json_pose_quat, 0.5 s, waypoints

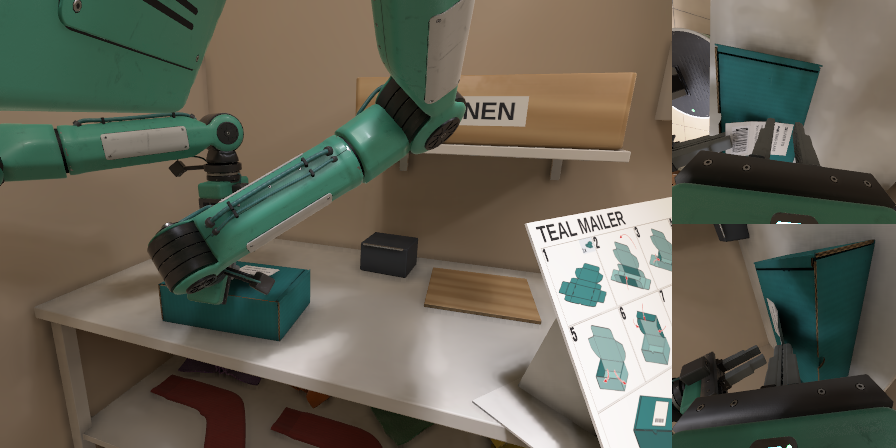R 502 -39 110, 89 -4 -45, -44 13 -89, 0. L 603 -11 136, -1 -4 -100, 96 -28 0, 26. Base. Camera -163 -215 377, 97 -1 -26, -1 -100 2
{"right": {"position": [0.502, -0.039, 0.110], "rotation": [0.387, -0.552, 0.646, -0.358], "gripper": 0.000}, "left": {"position": [0.603, -0.011, 0.136], "rotation": [0.011, 0.799, 0.601, -0.014], "gripper": 0.026}, "base": [0.000, 0.000, 0.000]}

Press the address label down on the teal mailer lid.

{"right": {"position": [0.499, -0.038, 0.091], "rotation": [0.387, -0.553, 0.646, -0.357]}, "left": {"position": [0.588, -0.069, 0.090], "rotation": [0.001, 0.799, 0.601, 0.003]}}
